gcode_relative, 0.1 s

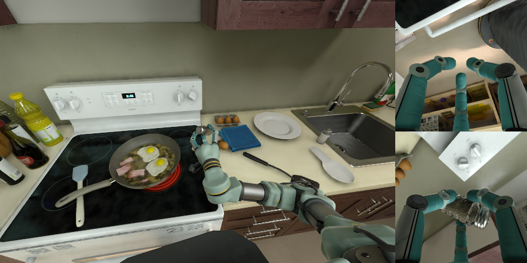R 561 -167 233, 99 -9 4, -1 29 96, 34, tips 0 -17 146, 14 11 147, -35 20 149. L 299 381 286, 0 0 -100, 0 -100 0, 20, tips 0 18 147, 15 -9 147, -15 -9 147. Base. Head -15 40. Camera 107 -21 648, 74 -20 -64, -27 -96 0

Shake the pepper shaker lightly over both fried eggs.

T1 G91 G1 X3.9 Y25.9 Z1.5 A-5.2 B-0.6 C4.4 S19.2
T2 G91 G1 X0.0 Y0.0 Z0.0 A0.0 B0.0 C0.0 S19.3
